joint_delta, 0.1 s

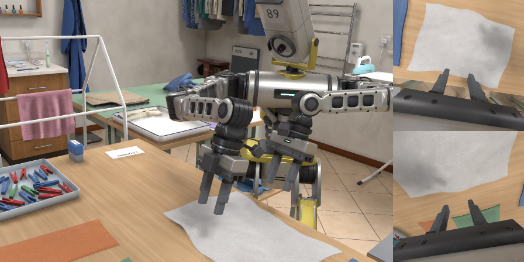R joints 89 25 -76 62 -113 99 -101, 608 -218 134, 18 -18 -97, 71 70 0, 45. L joints 103 13 -97 92 -89 69 35, 469 -57 134, 24 -24 -94, -71 -71 0, 43. Torso joints 329. Base. Camera 1337 -177 549, -94 -10 -32, -12 99 4

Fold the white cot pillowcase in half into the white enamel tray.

R494502499502498495501500 L495499496501494495503500 B500500500
